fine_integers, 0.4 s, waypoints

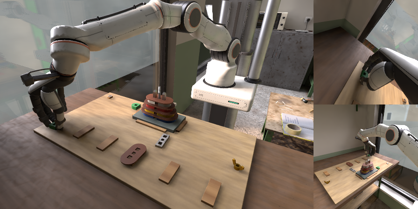R 778 -365 33, 0 0 -100, 2 -100 0, 26, tips 21 45 176, 30 93 178, 5 92 177, -18 89 173, -39 92 155. Base. Camera 1054 184 380, -77 -44 -47, -51 86 1
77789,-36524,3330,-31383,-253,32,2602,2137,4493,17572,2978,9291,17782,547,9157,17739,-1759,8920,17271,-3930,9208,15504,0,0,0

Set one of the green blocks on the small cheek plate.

76902,-35482,6997,-31368,688,55,1102,2229,5849,17275,2898,8141,17499,594,8709,17594,-1758,8674,17271,-3931,8960,15504,-1,-13,0
